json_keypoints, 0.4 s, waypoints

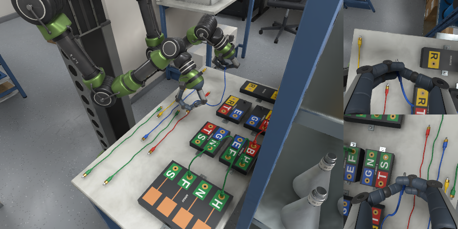R 511 -41 103, 15 -32 -94, -96 -28 -6, 0, tips 0 -6 127, 12 -1 129, -12 14 131. L 494 285 106, -2 38 -92, 100 3 -1, 0, tips 0 5 128, 12 -2 128, -12 -13 131. Base. Camera 878 -567 689, -48 55 -69, 79 61 -7
{"right": {"points": [493.2, -2.8, 215.9, 520.5, -38.1, 104.0, 501.4, -43.6, 102.9], "thumb": [0.0, -5.6, 126.6], "index": [11.5, -0.6, 128.9], "middle": [-11.5, 13.9, 130.8]}, "left": {"points": [496.5, 239.0, 216.5, 504.5, 285.2, 105.6, 484.5, 284.7, 105.7], "thumb": [0.0, 5.5, 127.8], "index": [11.5, -1.9, 128.0], "middle": [-11.5, -13.2, 131.4]}, "base": [0.0, 0.0, 0.000]}

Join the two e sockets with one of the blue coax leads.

{"right": {"points": [546.1, -22.4, 243.9, 582.6, -30.1, 129.4, 563.1, -31.2, 125.0], "thumb": [0.0, 1.4, 122.5], "index": [11.5, -5.7, 126.0], "middle": [-11.5, 4.6, 126.2]}, "left": {"points": [525.6, 209.1, 244.6, 548.7, 232.2, 128.7, 529.5, 227.3, 125.6], "thumb": [0.0, 0.5, 125.9], "index": [11.5, 0.1, 126.3], "middle": [-11.5, -0.2, 122.4]}, "base": [0.0, 0.1, 0.000]}
